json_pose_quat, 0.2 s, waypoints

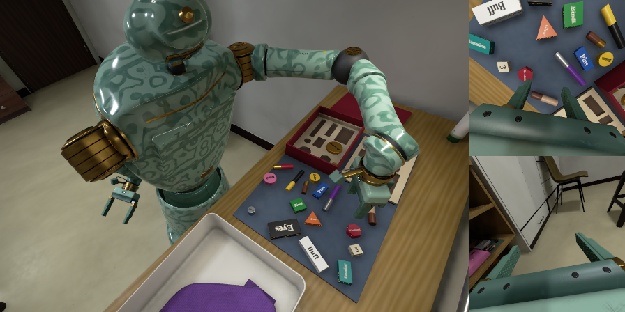R -132 -323 497, 36 -89 -28, -93 -36 -4, 110. L 608 138 812, -1 0 -100, -61 80 1, 60. Base. Camera 620 -271 1367, -50 45 -74, 74 67 -9
{"right": {"position": [-0.132, -0.323, 0.497], "rotation": [0.325, 0.654, -0.462, 0.503], "gripper": 0.110}, "left": {"position": [0.608, 0.138, 0.812], "rotation": [0.006, 0.319, -0.948, -0.004], "gripper": 0.060}, "base": [0.000, 0.000, 0.000]}

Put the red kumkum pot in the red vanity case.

{"left": {"position": [0.634, 0.104, 0.795], "rotation": [0.003, 0.368, -0.930, -0.002]}}
